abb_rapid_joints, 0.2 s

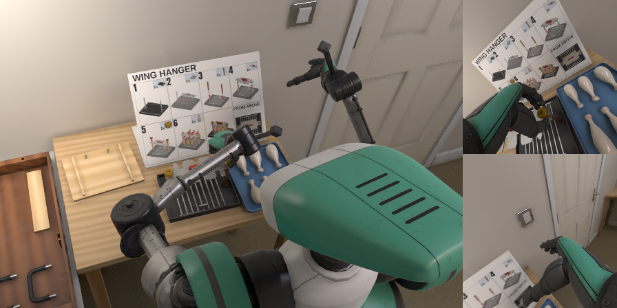R joints 36 28 -9 114 10 -87 89, 595 -272 340, 66 40 -64, 51 -86 0, 96, tips 15 -12 123, 21 106 124, 4 106 125, -13 107 122, -28 104 102. L joints 67 15 -77 90 30 -86 76, 522 -36 132, 0 -1 -100, -100 -10 0, 27, tips 16 -26 124, 24 -67 125, 6 -68 125, -10 -40 63, -21 -40 57. Torso joints 358. Base. Camera -262 342 1166, 59 -29 -76, -36 -93 8
T_ROB_R: MoveAbsJ [35.8,27.9,-8.5,113.6,10.3,-87.4,89.3], vmax, fine, tool0;
T_ROB_R: g_MoveTo 96.0;
T_ROB_R: Set_thumb [15.0,-12.0,123.1];
T_ROB_R: Set_index [21.1,105.7,124.2];
T_ROB_R: Set_middle [4.0,106.3,125.3];
T_ROB_R: Set_ring [-12.5,106.7,121.6];
T_ROB_R: Set_little [-28.1,104.4,102.2];
T_ROB_L: MoveAbsJ [66.8,15.4,-76.9,90.4,30.2,-86.1,76.1], vmax, fine, tool0;
T_ROB_L: g_MoveTo 26.5;
T_ROB_L: Set_thumb [15.7,-25.9,124.4];
T_ROB_L: Set_index [23.9,-67.2,125.0];
T_ROB_L: Set_middle [5.8,-67.6,125.4];
T_ROB_L: Set_ring [-9.7,-39.8,63.1];
T_ROB_L: Set_little [-21.3,-39.7,56.7];
Set_torso [358.2];
Set_base [0.0,0.0,0.0];

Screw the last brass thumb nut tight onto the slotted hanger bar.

T_ROB_R: MoveAbsJ [35.7,27.9,-8.5,113.6,10.3,-87.3,89.3], vmax, fine, tool0;
T_ROB_R: Set_index [21.1,105.6,124.2];
T_ROB_R: Set_ring [-12.6,106.7,121.6];
T_ROB_L: MoveAbsJ [65.9,3.6,-74.7,78.1,24.9,-104.5,98.3], vmax, fine, tool0;
T_ROB_L: g_MoveTo 16.9;
T_ROB_L: Set_thumb [15.1,-31.3,124.4];
T_ROB_L: Set_index [23.9,-62.9,125.0];
T_ROB_L: Set_middle [6.8,-63.0,124.8];
T_ROB_L: Set_ring [-9.7,-40.3,66.4];
T_ROB_L: Set_little [-21.3,-38.6,59.9];
Set_base [0.0,-0.1,0.0];
